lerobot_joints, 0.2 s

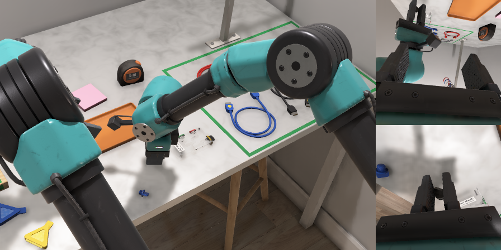R joints -28 64 89 -27 37 -24, 649 85 40, 3 4 -100, 97 -25 2, 17. L joints 9 42 84 39 54 69, 679 246 181, 18 -75 -64, 97 23 0, 88. Camera -127 389 990, 63 -31 -71, -36 -93 9
{"right_j1.pos": -27.8, "right_j2.pos": 64.0, "right_j3.pos": 88.9, "right_j4.pos": -27.5, "right_j5.pos": 37.3, "right_j6.pos": -24.5, "right_grip.pos": 18, "left_j1.pos": 8.7, "left_j2.pos": 41.9, "left_j3.pos": 84.0, "left_j4.pos": 38.5, "left_j5.pos": 54.0, "left_j6.pos": 69.4, "left_grip.pos": 94}

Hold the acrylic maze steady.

{"right_j1.pos": -26.5, "right_j2.pos": 60.0, "right_j3.pos": 94.0, "right_j4.pos": -26.2, "right_j5.pos": 28.5, "right_j6.pos": -22.5, "right_grip.pos": 0, "left_j1.pos": 8.7, "left_j2.pos": 41.9, "left_j3.pos": 84.0, "left_j4.pos": 38.5, "left_j5.pos": 54.0, "left_j6.pos": 69.4, "left_grip.pos": 94}
